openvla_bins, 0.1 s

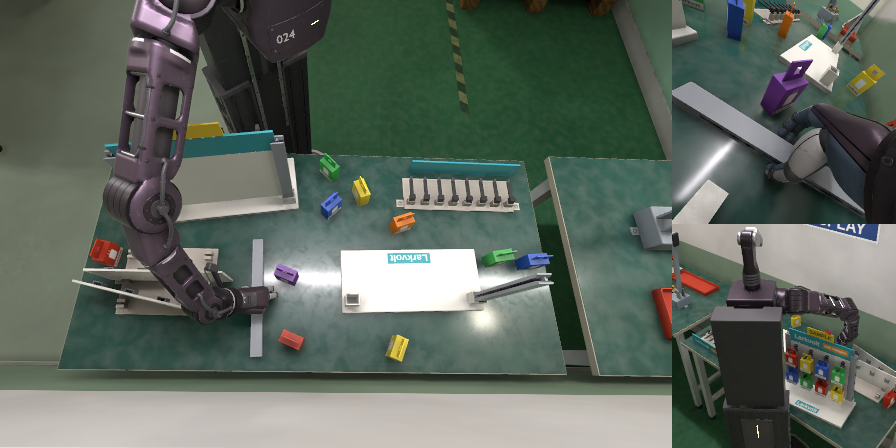R -203 178 890, -14 14 98, 99 -1 14, 41, tips 12 13 105, 20 66 105, 5 65 105, -8 34 56, -18 33 50. Base. Camera 920, 4 -34 -94

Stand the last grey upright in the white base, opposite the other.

128 128 128 128 128 128 99 128 128 128 128 128 128 128 128 128 128 128 128 128 128 128 128 128 128
